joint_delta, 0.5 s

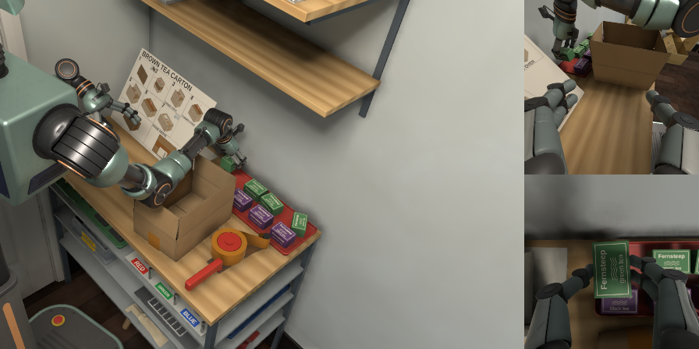R joints 32 -1 71 -5 -77 100, 683 -243 94, 43 -7 -90, -16 -99 0, 43, tips 0 -30 145, 12 30 147, -12 30 146. L joints 6 -2 114 59 -101 28, 445 26 223, 8 -86 -50, -100 -9 0, 99, tips 0 59 146, 12 -58 147, -12 -58 147. Torso joints 832. Base. Camera -431 -835 1178, 69 29 -67, 51 -84 16

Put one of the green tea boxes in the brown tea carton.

R439511781519308461485t500510498i500491498m500491498 L500500500500500500501t500501500i500500500m500500500 B500500500
